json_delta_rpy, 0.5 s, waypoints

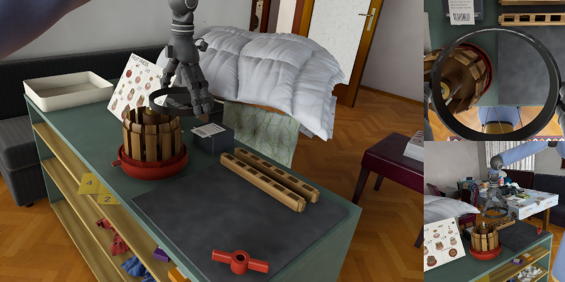R 715 88 275, 0 0 -100, -3 -100 0, 152, tips 0 -102 170, 15 102 171, -15 102 170. Base. Camera 229 -636 600, 57 68 -47, 78 -62 6

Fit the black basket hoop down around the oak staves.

{"arm": {"position": {"x": -28.5, "y": 111.2, "z": -8.9}, "rotation": {"roll": 0.2, "pitch": 0.0, "yaw": 0.1}, "thumb": {"thumb_x": 0.0, "thumb_y": 29.5, "thumb_z": 10.5}, "index": {"index_x": 0.0, "index_y": -23.4, "index_z": 8.8}, "middle": {"middle_x": 0.0, "middle_y": -24.4, "middle_z": 9.6}}}
